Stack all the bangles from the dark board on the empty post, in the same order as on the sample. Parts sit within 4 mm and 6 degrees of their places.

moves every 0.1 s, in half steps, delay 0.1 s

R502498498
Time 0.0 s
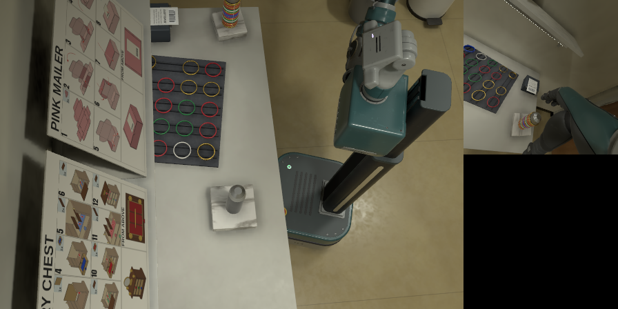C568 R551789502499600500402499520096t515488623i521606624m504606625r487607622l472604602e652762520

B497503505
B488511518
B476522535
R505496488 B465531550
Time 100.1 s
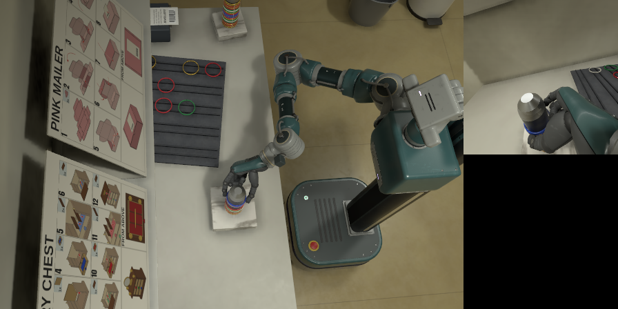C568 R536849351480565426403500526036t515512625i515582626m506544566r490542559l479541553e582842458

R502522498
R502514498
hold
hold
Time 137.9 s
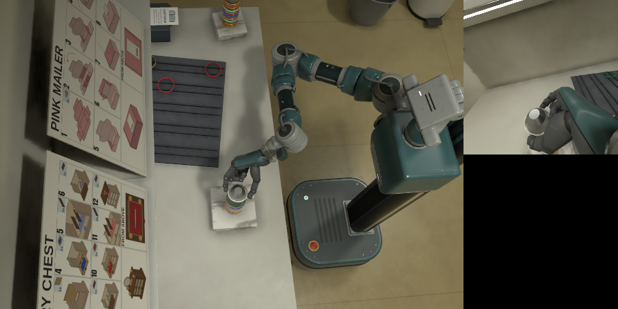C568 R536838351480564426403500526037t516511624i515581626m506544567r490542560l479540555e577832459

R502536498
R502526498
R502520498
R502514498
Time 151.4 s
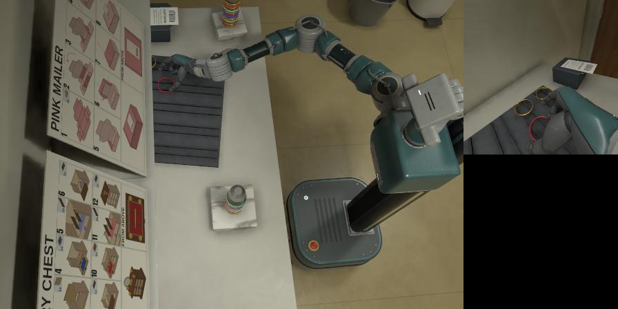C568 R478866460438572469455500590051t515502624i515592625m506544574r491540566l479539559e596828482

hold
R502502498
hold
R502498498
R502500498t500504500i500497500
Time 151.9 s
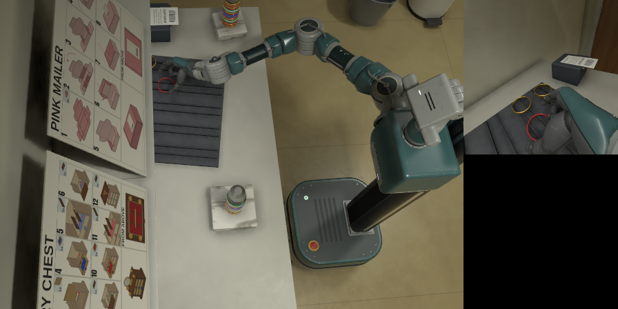C568 R478869460438573470456500590051t515502624i515592625m506544574r491540566l479539559e596829482

R504512499500498502500t500507500i500492500
R504524499i500490500
R504526499502500502500t500506500i500495500
R503520496t500501500i500499500
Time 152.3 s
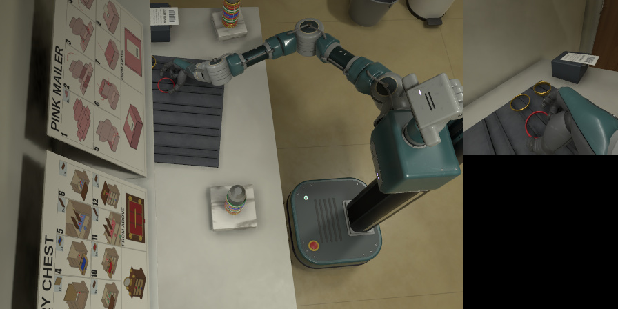C568 R478873460438572469456500590039t515509624i515583625m506544574r491540566l479539559e597831481

R502510498t500506500i500496500m500500499r500500499l500500499
Rt500502500i500498500m500500501r499500500l500499500
Rt500503500i500497500m499500500
Rt500504500i500495500m500500498r500501498l500500499
Rm500500497r500500497l501500497
Rt500506500i500495500m501500497
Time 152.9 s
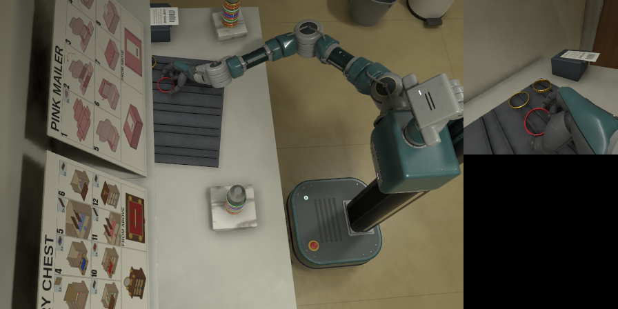C568 R478875460437572470456499590037t515511624i515582625m506544573r490540565l478539558e597831481

Rm500500497r500500497l501501497
Ri501495500m500500497
R502496498m500500497r500501498
R503484496
R505468495
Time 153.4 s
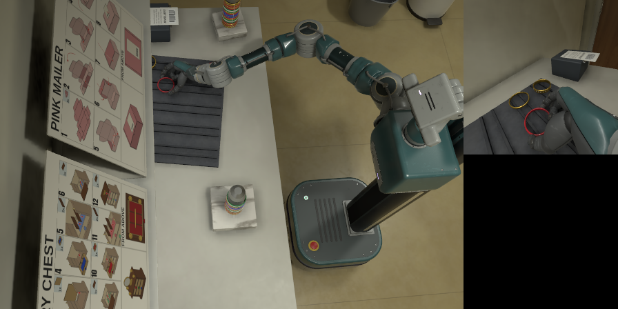C568 R478875460437572470456499590036t515511624i515582626m506544568r490541561l479540555e597831481

R509446487500498500500
R515430474500494500500e504472513
R526426452498490500500e507470516
R538432430498486502500e509478514
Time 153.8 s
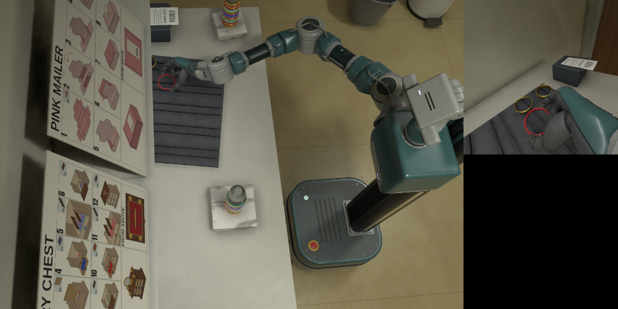C568 R480863456438572468453499588036t515511624i515582626m506544568r490541561l479540555e598826484

R547442415498482502500e512486512
R550452410498480502500e507488507
R550458408498478502500e503490505
R549458406498476502500e500492502
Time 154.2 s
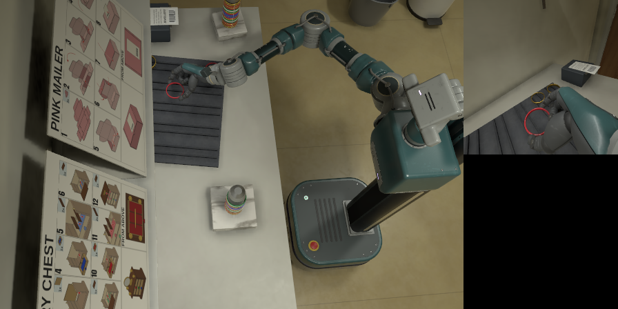C568 R490851438442570459442500582036t515511624i515582626m506544568r490541561l479540555e599823486

R549458406498476502500e496492499
R549458408498476502500t502505500m500500499r500501499l500500499
R550460408498474502500
R551458406498472502500
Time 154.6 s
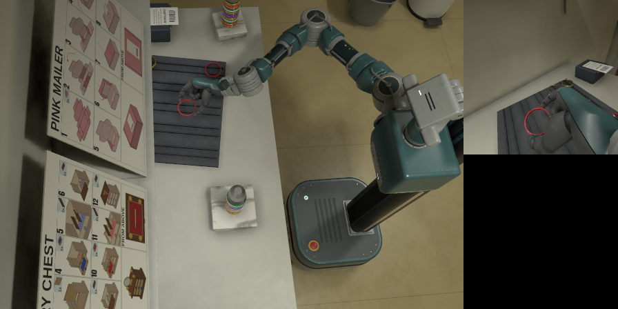C568 R500843418449569448429501570036t516511624i515581626m506544567r490541560l479540554e598822485

R549456406498474502500
R549458406498474502500e478492486
R549460406496474501500e475492481
R549460406496474501500e472492478
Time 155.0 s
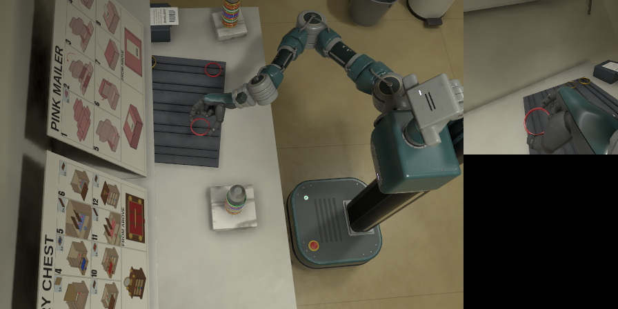C568 R513833395461567437415501553036t516511624i515581626m506544567r490542560l479540554e593821482

R551462406498476502500e465494469
R551466404498476502500e464496466
R552468402498478502500t499506500e461498462
R552474402498480502500e457500451
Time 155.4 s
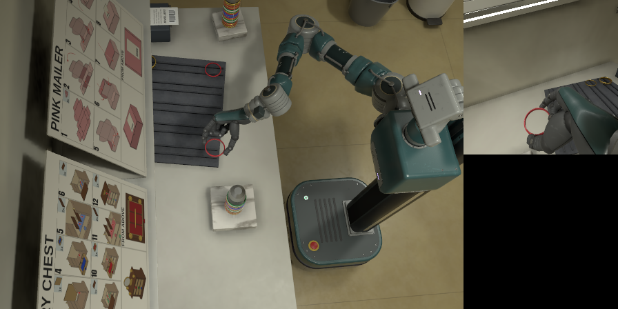C568 R522826378471566431408501540036t516511624i515581626m506544567r490542560l479540554e585820474

R551480404498482502500e457500447
R548488410498486502500e460502445
R541494424498490502500
R534504439500492500500
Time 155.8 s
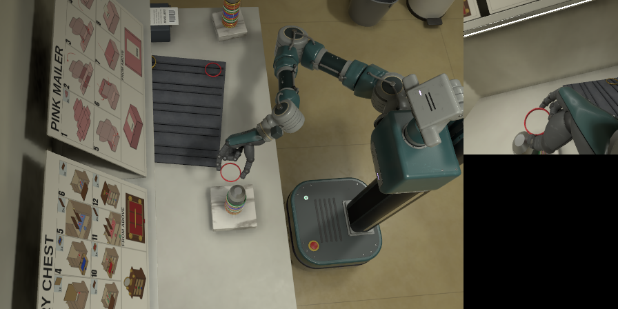C568 R533823358478564427404500529036t515512625i515582626m506544567r490542560l479540554e576820462

R522512459
R515516476
R508510491
hold
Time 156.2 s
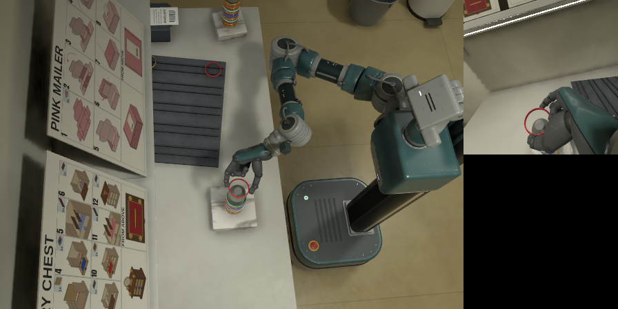C568 R537825351480565426403500526036t515512625i515582626m506544567r490542560l479540554e573822457

hold
R498512498
R496524497
R498536498
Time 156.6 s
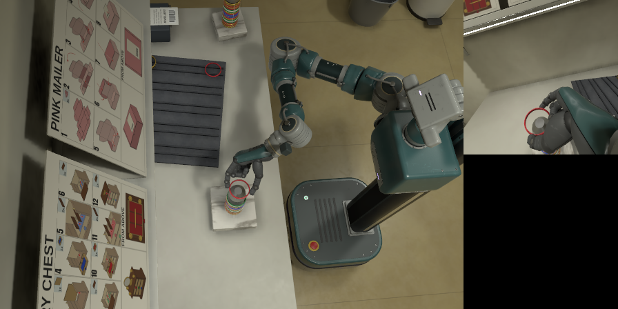C568 R536827351480565426403500526036t515512625i515582626m506544567r490542560l479540554e574824457

R502544498
R504548501500500502500e514524513
R504548503e515522515
R504542501e512522511
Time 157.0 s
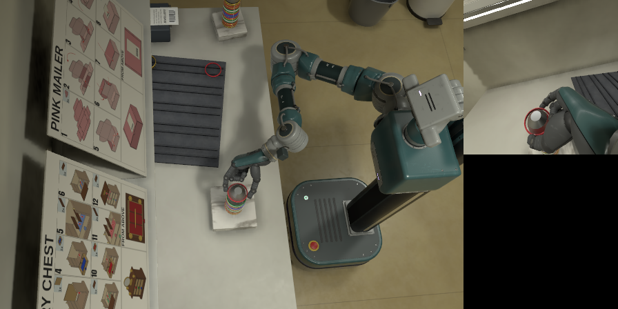C568 R536836351480564426403500526036t515512625i515582626m506544567r490542560l479540554e576829459

R502534498e509518506
R502524498
R502514498
R502508498
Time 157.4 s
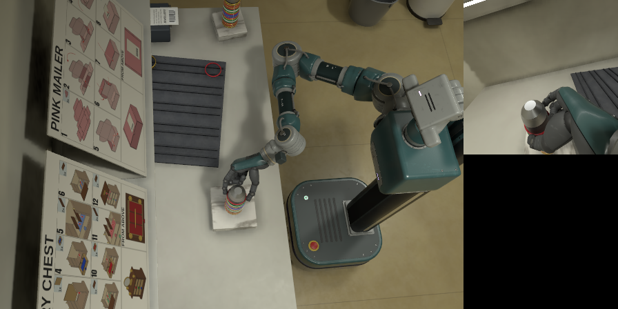C568 R536843351480564426403500526036t515512625i515582626m506544567r490542560l479540554e578832460

hold
hold
hold
R502500500t501503500i500497500
R504500503t500499500i500499500
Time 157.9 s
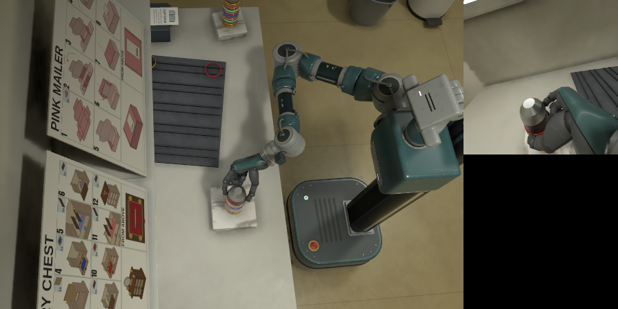C568 R536844351480564426403500526036t515512625i515582626m506544567r490542560l479540554e578832460

R506498503i500501500
R505498505t499498500i500502500
R505496515t500498500i500503500
R509492528t500497500i500503500
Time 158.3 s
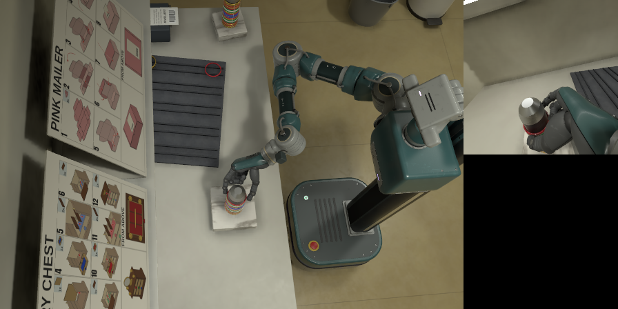C568 R537844352480564426403500526039t515510625i515583626m506544567r490542560l479540554e579832462

R509488549t500492500i500508500m500500503r500500502l500500502
R503488566m500500505r500498503
R483496578500504500500m500500505r500498503e550474567
R459504586500510500500m500500504r500499503l500500502e551474561
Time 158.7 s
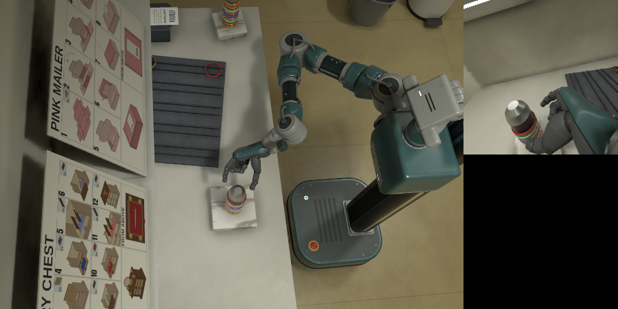C568 R537842364480564426404500526050t515502625i515591626m506543571r490540562l478540556e587828474

R443510585502516498500e543480549
R437512582502520498500m500500502r500500502l500500502e534486535
R434512579502522498500r500500502
R434514579502522498500l500500501
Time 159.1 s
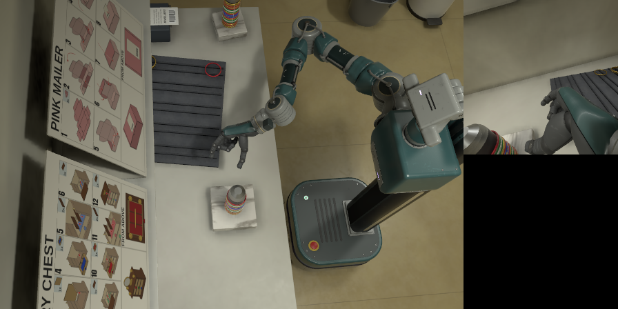C568 R522844385470565430408500540051t515501625i515592626m506543574r490540565l478540558e595825482

R436514579502524498500
R436512579502526498500l501499501
R434512579502528498500l501499501e503494505
R434512577502528498500
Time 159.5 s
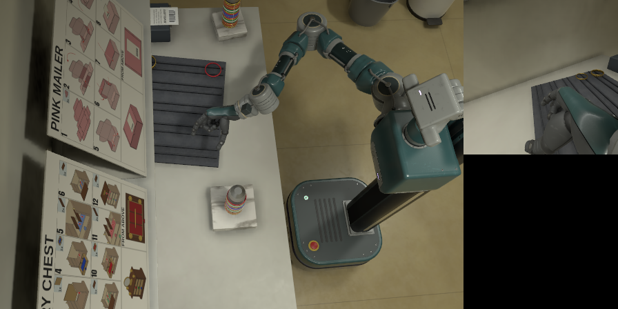C568 R507847403459567438417501556051t515501625i515592626m506543574r490540566l479539559e597824484

R436512577504530499500
R436512577504530499500
R434512577502530498500
R434512579502528498500e484500487
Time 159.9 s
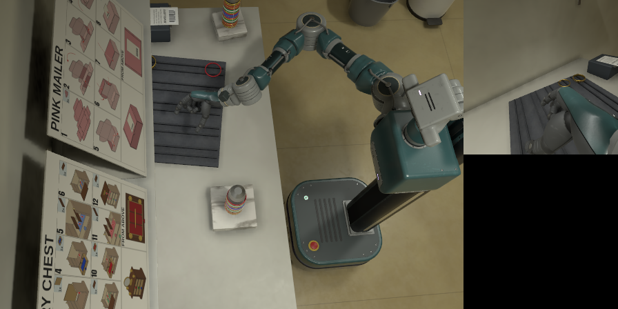C568 R494850418449568448429501571051t515501625i515592626m506543574r490540566l479539559e595825482

R436512577502528498500e481498484
R436512577504528499500e478502479
R434512577504526499500e472504474
R434512577502524498500e467502469
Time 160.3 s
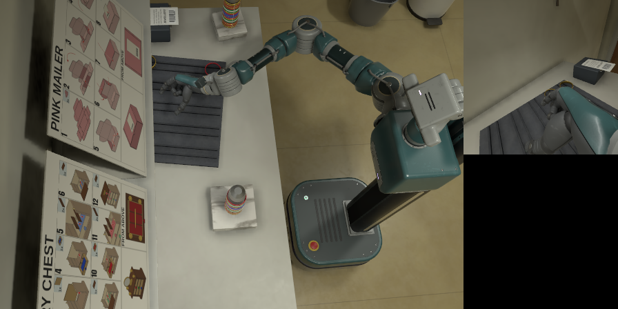C568 R479853436441570460445501583051t515501625i515592626m506543574r490540566l479539559e590825478

R434512577502524498500
R434512577502522498500
R440520570502518500500
R447530561502516500500
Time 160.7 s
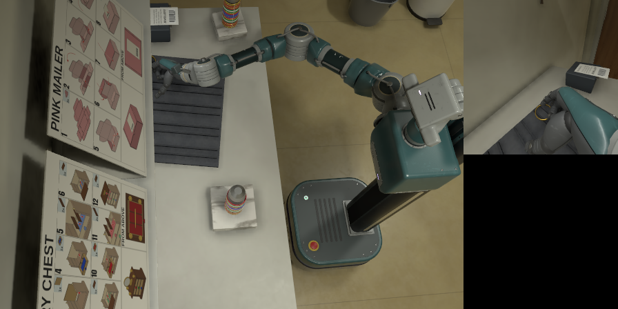C568 R464856453437572471459501591051t515501625i515592626m506543574r490540566l479539559e583826470

R465542544502510500500
R481546525502506500500
R494542509
R500528502
